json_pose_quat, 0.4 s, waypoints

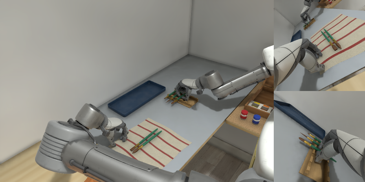R 610 -469 22, 28 -2 -96, 96 -6 28, 0, tips 18 39 123, 19 64 124, 7 47 80, -11 43 71. L 655 -9 16, 0 0 -100, 7 100 0, 32, tips 15 -27 134, 25 -75 135, 6 -75 135, -11 -43 72. Base. Camera 91 482 747, 56 -63 -54, -76 -64 -5
{"right": {"position": [0.610, -0.469, 0.022], "rotation": [0.102, 0.723, 0.676, 0.096], "gripper": 0.000, "thumb": [0.018, 0.039, 0.123], "index": [0.019, 0.064, 0.124], "middle": [0.007, 0.047, 0.080], "ring": [-0.011, 0.043, 0.071]}, "left": {"position": [0.655, -0.009, 0.016], "rotation": [0.001, -0.034, -0.999, 0.000], "gripper": 0.032, "thumb": [0.015, -0.027, 0.134], "index": [0.025, -0.075, 0.135], "middle": [0.006, -0.075, 0.135], "ring": [-0.011, -0.043, 0.072]}, "base": [0.000, 0.000, 0.000]}

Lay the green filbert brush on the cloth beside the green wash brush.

{"right": {"thumb": [0.018, 0.045, 0.121], "index": [0.019, 0.059, 0.122], "middle": [0.007, 0.047, 0.079], "ring": [-0.011, 0.043, 0.070]}, "left": {"position": [0.655, -0.008, 0.015], "rotation": [0.001, -0.034, -0.999, -0.001], "index": [0.026, -0.075, 0.136], "middle": [0.007, -0.075, 0.135], "ring": [-0.011, -0.043, 0.071]}}
